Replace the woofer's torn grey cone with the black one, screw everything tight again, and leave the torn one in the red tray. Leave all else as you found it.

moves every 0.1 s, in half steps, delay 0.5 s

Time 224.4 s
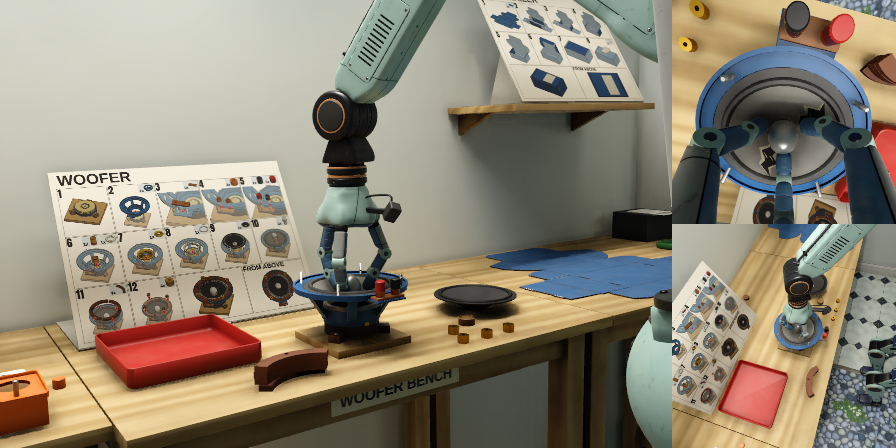C507 R502555504500600500401500486039t500472647i524514647m476514646e551428469

R500500500500602500500
R500500500501602502500
R500500500501604502500
R500500500500602500500
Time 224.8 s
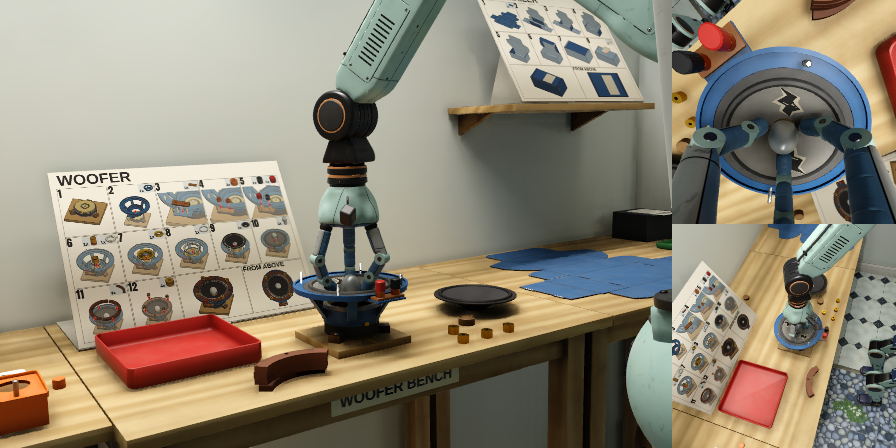C507 R502555504500600500420500560039t500472647i524514647m476514646e551428469

R500500500498604501500
R500500500500604500500
R500500500500602500500
R500500500501604502500
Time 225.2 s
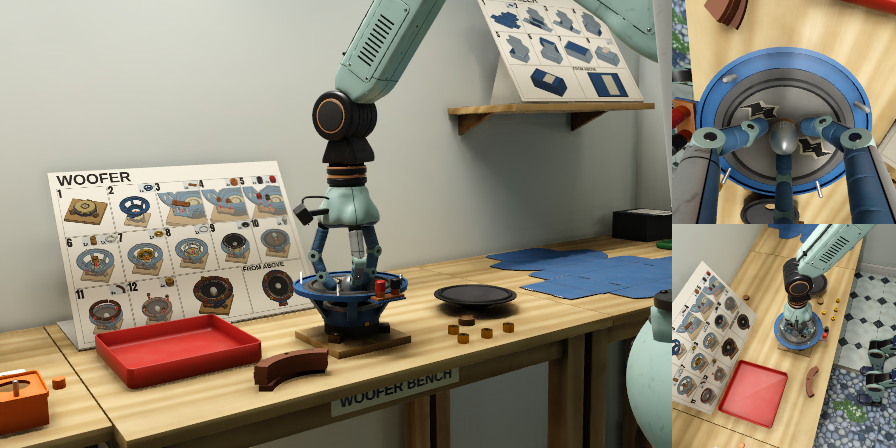C507 R502555504500600500486500599039t500472647i524514647m476514646e551428469

R500500500501604502500
R502500499500602500500
R502500499500602500500
R500500500500602500500
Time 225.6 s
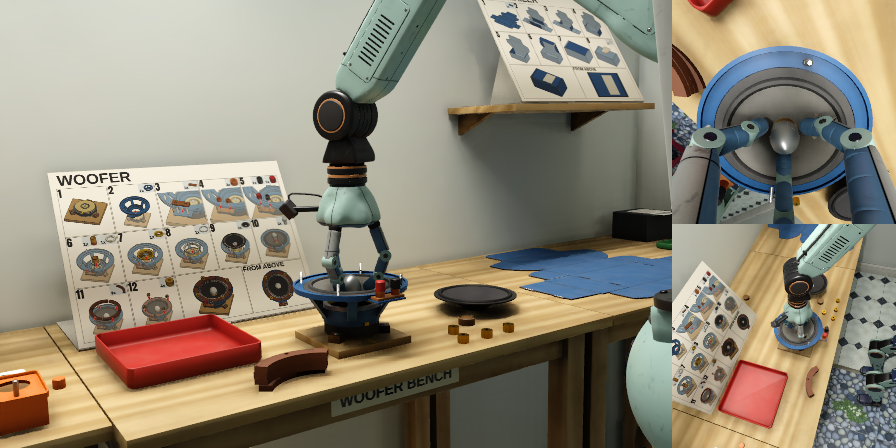C507 R502555504500600500560500580039t500472647i524514647m476514646e551428469

R500500500500580500500
R500500500500538500500
hold
hold
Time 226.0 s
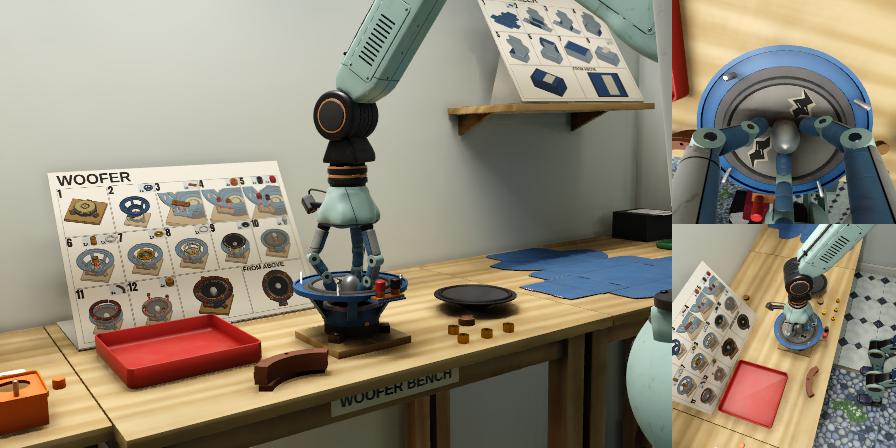C507 R502555504500600500599500514039t500472647i524514647m476514646e551428469

Rt500506500i496497500m504498500
hold
Rt500506499i496497500
Rt500506499i495498500m504498500
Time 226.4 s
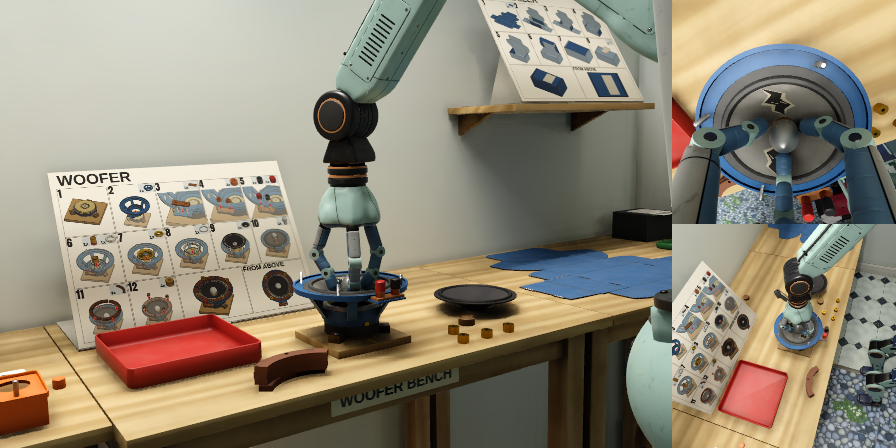C507 R502555504500600500591500460039t500472647i524514647m476514646e551428469

R500502500500494500500t500501500i499500500
R500500500500456500500m504498500
R500500500500416500500t500504499i495497498m503498499
R500500500500400500500t500509496i490493495m508495496
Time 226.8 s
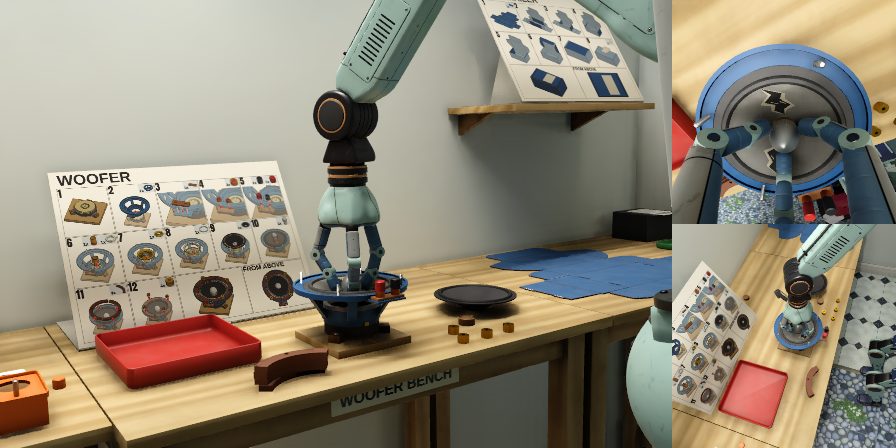C507 R502555504500600500591500459033t500477647i521512647m479512646e551428469

R500500500500398500500t500512495i485490493m513493493
R500500500500398500500t500511495i486490493m514494493
R500500500500396500500
R500500500500396500500i487490493m514495493
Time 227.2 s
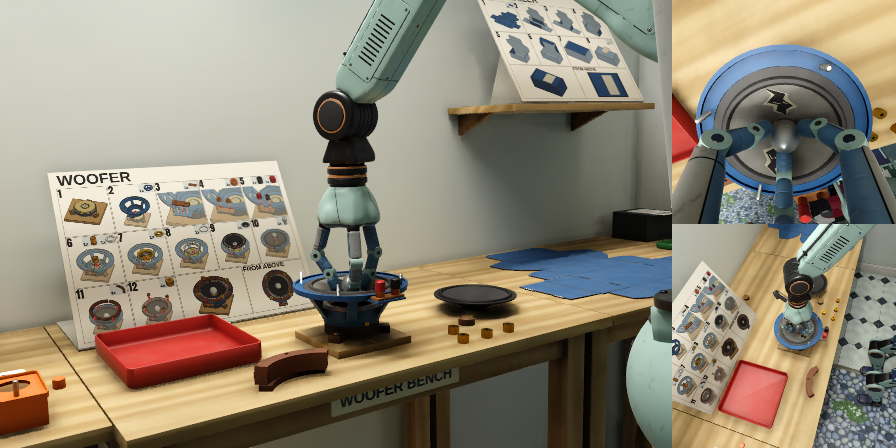C507 R502555504500600500596500472029t500478647i520512647m481511647e551428469

R498500501500398500500
R498500501500396500500
R498498501500398500500
R498498501502398499500
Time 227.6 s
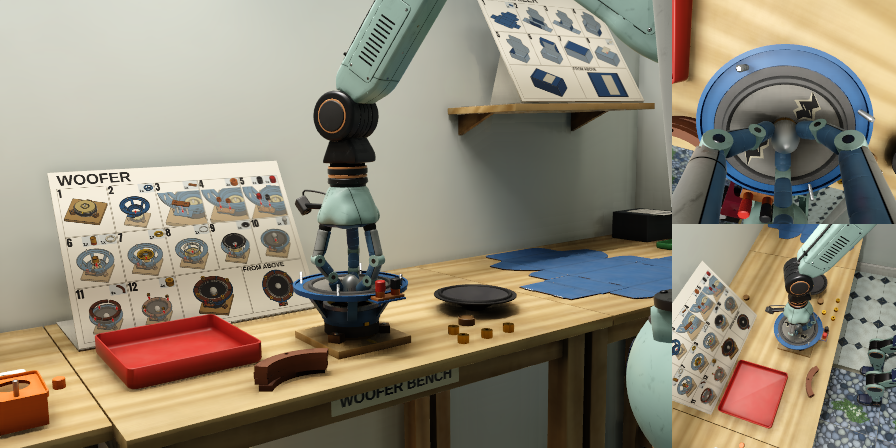C507 R502555504500600500588500547025t500480646i518512646m481509646e551428469

R497500499502396499500i488489493m515496493
R497500499500398500500
R497498499499396498500
R497498499499396498500
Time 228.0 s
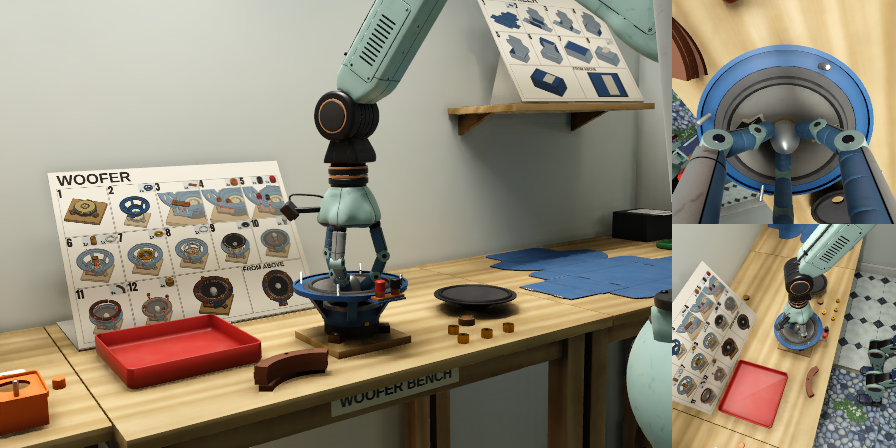C507 R503555504500600500528500596025t500480646i518512646m481509646e551428469

R497500499500396500500
R497500499500398500500
R496498498500398500500
R498498497500396500500
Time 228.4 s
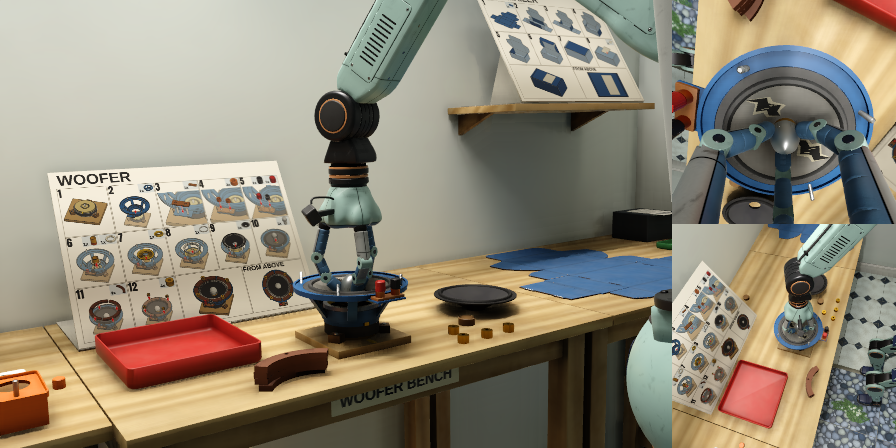C507 R503555504500600500453500588025t500480646i518512646m481510646e551428469

R498500497500396500500m515497494
R498500497500396500500
R498498497500398500500
R498498497502398499500
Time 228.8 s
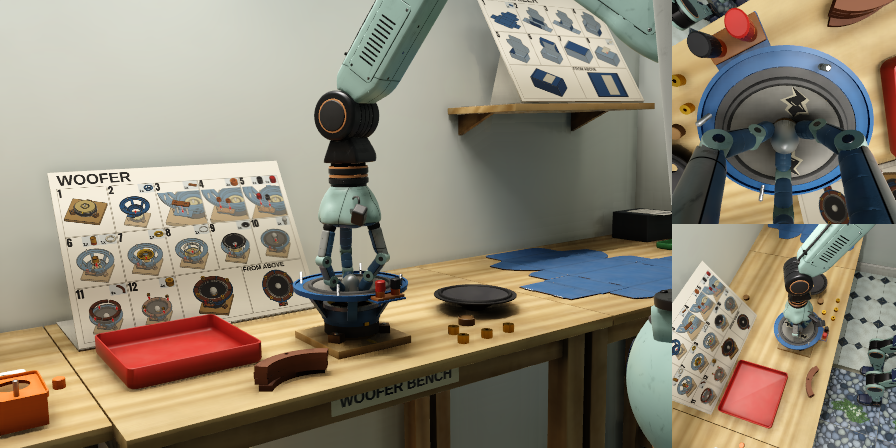C507 R503555504500600500404500528025t500480646i518511646m481510646e551428469

R500500496502396499500
R501500497500398500500
R501500497500398500500
R501500497500396500500
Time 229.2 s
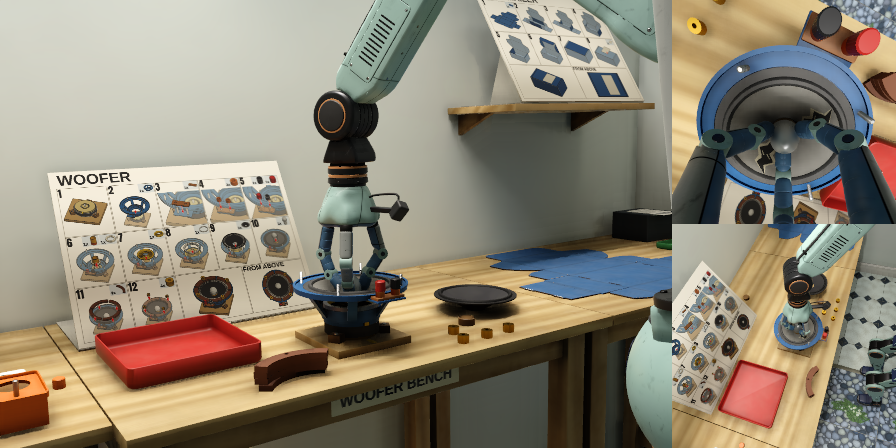C507 R502555504500600500412500452025t500480646i518511646m482510646e551428470

R501498497500396500500
R502500499499396498500
R502500499499404498500
R502498499500440500500
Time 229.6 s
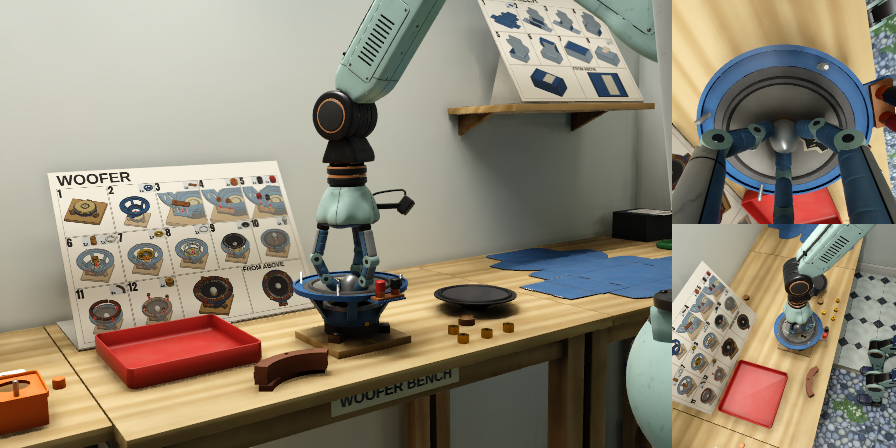C507 R502555504500600500472500404025t500480646i519510646m482510646e551428469

hold
hold
hold
Rt500505498i493495497m507499497
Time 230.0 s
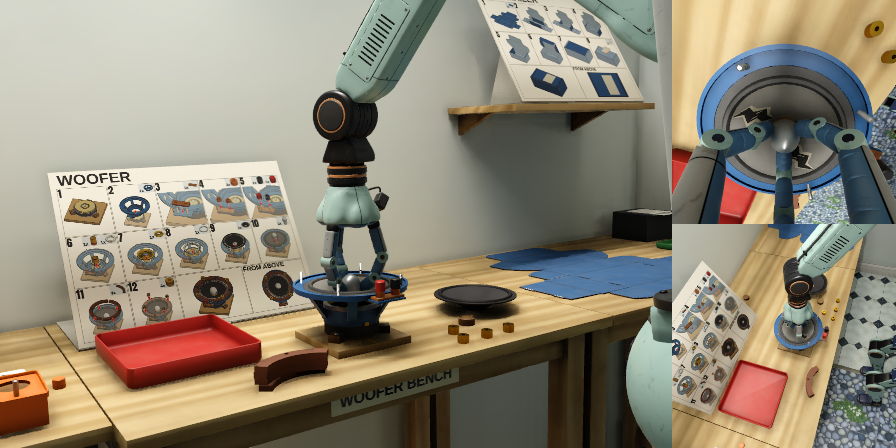C507 R502555504500600500548500412025t500480646i519510646m483510646e551428469

Rt500501500i499500500m501500500
Rt500498500i502501500m498501500
Rt500496500i503502500m497502500
Rt500494500i505503500m495503500
Rt500494500i503502500
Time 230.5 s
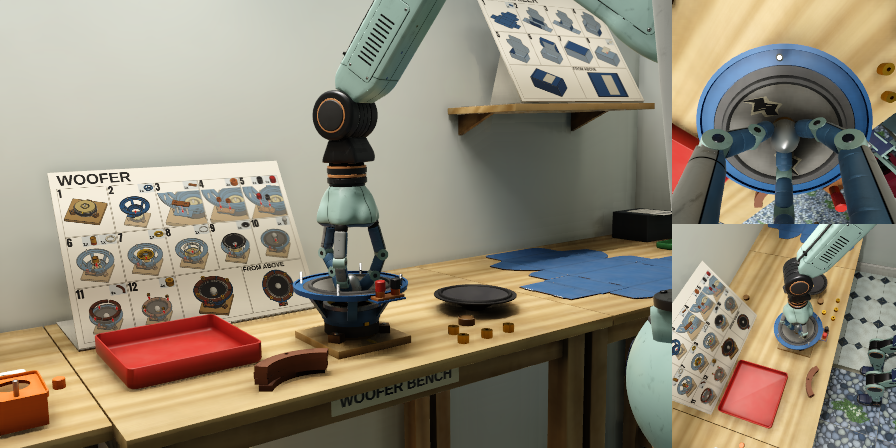C507 R502555504500600500569500428027t500479647i520510647m482510646e551428469

Rt500497500
hold
R500502500500522500500
R500502500500564500500
R500500500500594500500
R500498500500602500500
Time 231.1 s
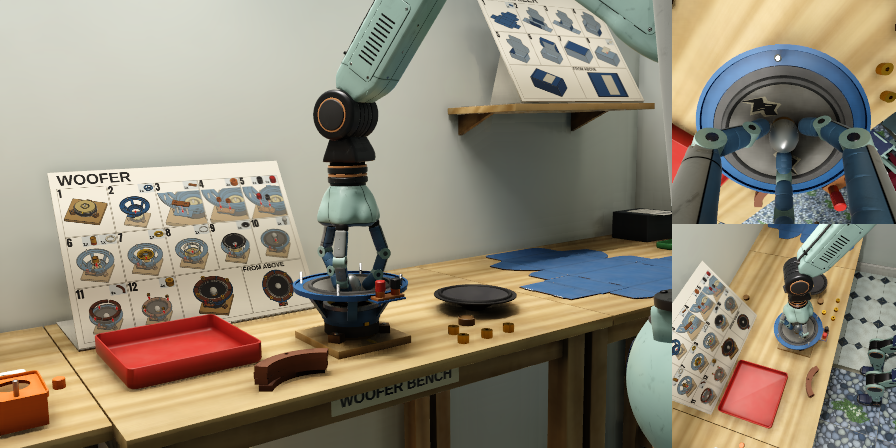C507 R502555504500600500569500428037t500473647i524513647m478513646e551428469

R500500500500604500500
R500500500500602500500
R500500500500604500500
R500500500500602500500
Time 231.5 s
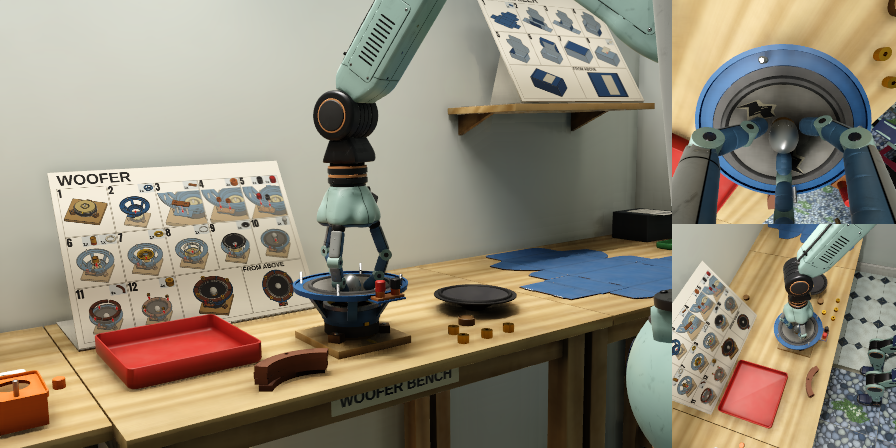C507 R502555504500600500551500414039t500472647i524513647m476514646e551428469

R500500500500602500500
R500500500501602502500
R500500500501604502500
R500500500500604500500
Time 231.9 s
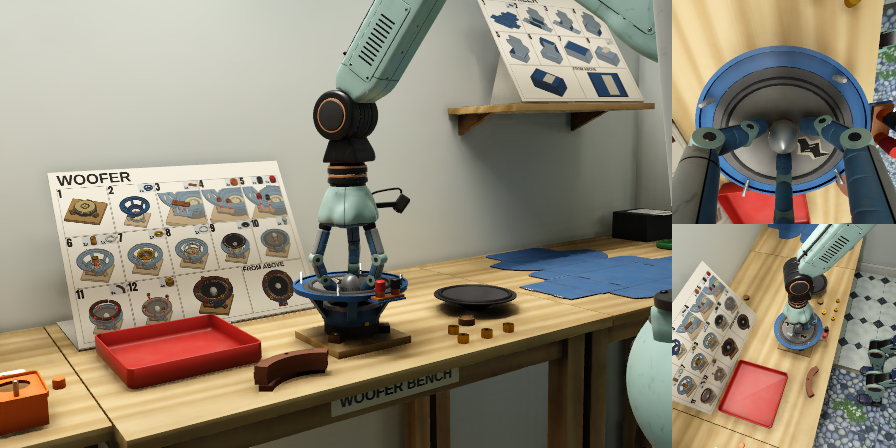C507 R502555504500600500476500403039t500472647i524513647m476514646e551428469

R500500500498602501500
R498500501498604501500
R500500500500604500500
R500500500500602500500
